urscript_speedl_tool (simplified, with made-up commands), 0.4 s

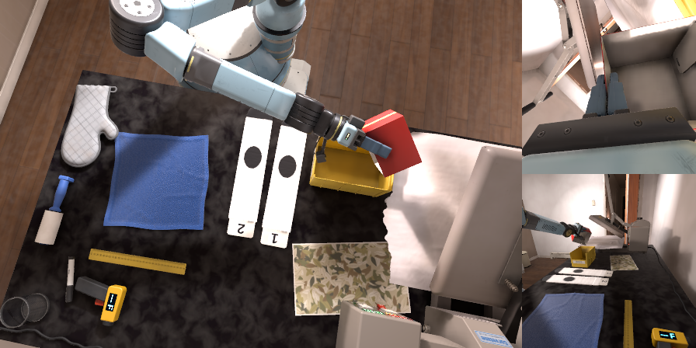R 308 813 249, 91 11 -41, 12 85 51, 7. Camera 1106, 0 97 23, 100 0 0

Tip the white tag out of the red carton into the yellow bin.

speedl(in_tool([0.061, 0.003, -0.045, 0.32, -0.30, 0.42]), a=5)
rq_move(243)
